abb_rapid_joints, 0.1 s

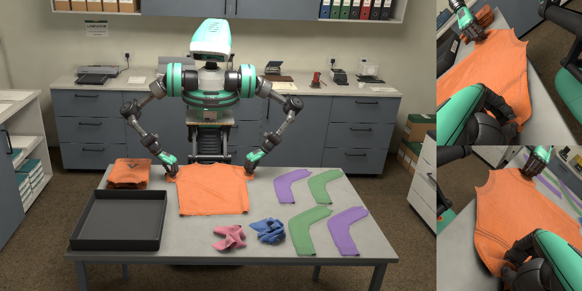R joints 8 55 -22 108 84 -68 -64, 365 -216 16, 1 0 -100, 10 100 0, 0, tips 17 46 121, 22 60 126, 4 57 124, -12 53 122, -27 55 110. L joints 5 65 -27 114 91 -59 -64, 333 218 17, 0 -1 -100, -9 100 -1, 0, tips 17 -45 121, 20 -59 126, 4 -56 125, -12 -52 122, -28 -54 110. Torso joints 317. Base. Camera 2068 -86 1012, -90 6 -44, 5 100 3
T_ROB_R: MoveAbsJ [8.0,54.6,-22.4,108.1,84.3,-68.5,-63.9], vmax, fine, tool0;
T_ROB_R: g_MoveTo 0.0;
T_ROB_R: Set_thumb [17.4,45.9,120.9];
T_ROB_R: Set_index [22.0,59.5,125.5];
T_ROB_R: Set_middle [3.7,56.8,124.3];
T_ROB_R: Set_ring [-12.3,53.5,121.9];
T_ROB_R: Set_little [-27.4,54.7,109.5];
T_ROB_L: MoveAbsJ [5.2,65.0,-26.7,113.9,90.5,-59.3,-63.9], vmax, fine, tool0;
T_ROB_L: g_MoveTo 0.0;
T_ROB_L: Set_thumb [16.5,-44.8,121.4];
T_ROB_L: Set_index [20.4,-58.6,125.7];
T_ROB_L: Set_middle [4.1,-56.2,124.7];
T_ROB_L: Set_ring [-12.3,-52.3,122.1];
T_ROB_L: Set_little [-27.5,-53.8,109.5];
Set_torso [316.6];
Set_base [0.0,0.0,0.0];

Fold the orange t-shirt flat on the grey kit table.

T_ROB_R: Set_thumb [18.4,64.8,110.8];
T_ROB_R: Set_index [20.2,41.6,118.3];
T_ROB_R: Set_middle [4.7,50.6,121.2];
T_ROB_R: Set_ring [-12.2,53.2,121.4];
T_ROB_R: Set_little [-27.0,55.3,109.5];
T_ROB_L: MoveAbsJ [6.1,64.6,-27.0,115.1,89.5,-59.8,-61.8], vmax, fine, tool0;
T_ROB_L: Set_thumb [18.2,-65.6,111.1];
T_ROB_L: Set_index [19.8,-40.5,118.4];
T_ROB_L: Set_middle [4.5,-49.0,121.3];
T_ROB_L: Set_ring [-12.3,-51.4,121.6];
T_ROB_L: Set_little [-27.4,-53.7,109.5];
Set_base [0.1,0.0,0.0];
